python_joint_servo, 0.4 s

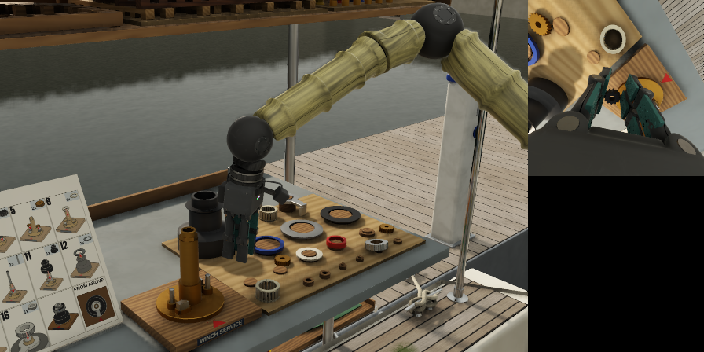R joints 129 12 53 95 -55 -63 57, 747 77 123, 10 0 -100, -11 99 -1, 27. Torso joints 551. Camera 210 1055 684, 42 -84 -34, -89 -45 1
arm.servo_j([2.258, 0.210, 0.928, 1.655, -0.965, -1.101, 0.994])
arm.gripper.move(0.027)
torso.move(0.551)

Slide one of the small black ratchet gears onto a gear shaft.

arm.servo_j([2.159, 0.210, 1.030, 1.577, -1.023, -1.136, 0.533])
arm.gripper.move(0.021)
